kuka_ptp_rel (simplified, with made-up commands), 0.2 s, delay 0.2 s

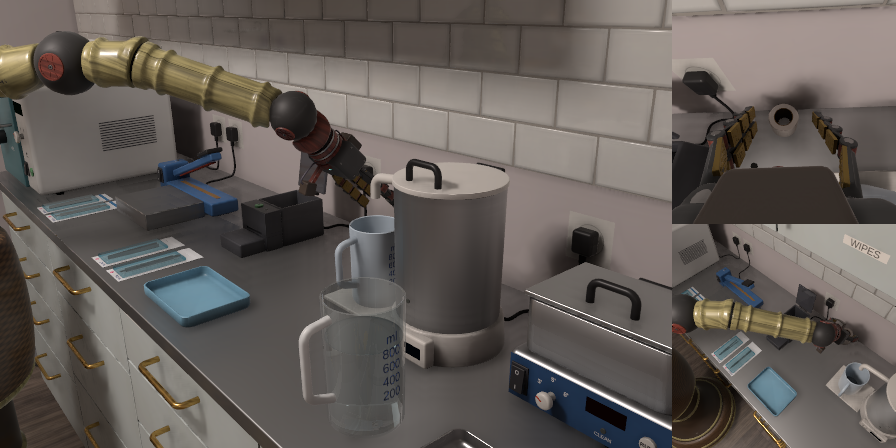R joints 92 52 20 37 46 47 -72, 136 -951 119, 50 -50 -71, -70 -71 0, 91. Torso joints 191. Camera -1098 -1046 519, 93 14 -34, 14 -99 -4

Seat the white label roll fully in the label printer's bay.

PTP_REL {A1 -0.54, A2 2.58, A3 -0.47, A4 -1.55, A5 0.22, A6 -0.75, A7 -0.06}
